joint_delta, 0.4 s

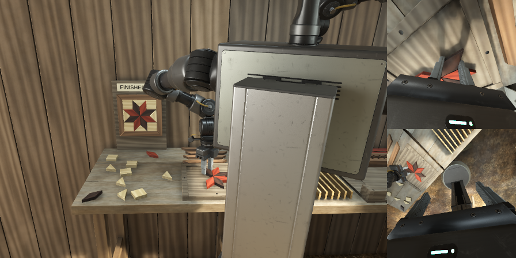R joints 131 0 -88 121 -68 36 -142, 317 13 453, 0 0 -100, 0 -100 0, 110. L joints 62 58 -100 114 -64 -27 37, 360 368 36, 0 0 -100, 97 -24 0, 34. Torso joints 863. Base. Camera -673 -91 654, 83 43 -35, 46 -89 2

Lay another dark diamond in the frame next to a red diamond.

L499498500499500499501515 B500500500
